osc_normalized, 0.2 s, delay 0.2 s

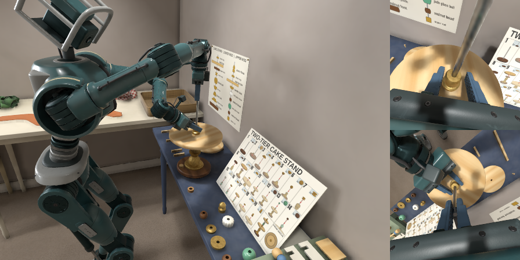R 502 34 380, -1 1 -100, 31 95 0, 9. L 504 30 237, 82 18 -55, 22 -98 0, 42. Base. Camera 229 -951 735, 24 86 -45, 97 -24 4

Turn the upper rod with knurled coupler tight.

[-0.005, 0.001, -0.002, -0.012, 0.001, -0.646, 1.00, 0.000, 0.000, 0.000, 0.000, 0.000, 0.000, 0.23, 0.000, 0.000, 0.000]
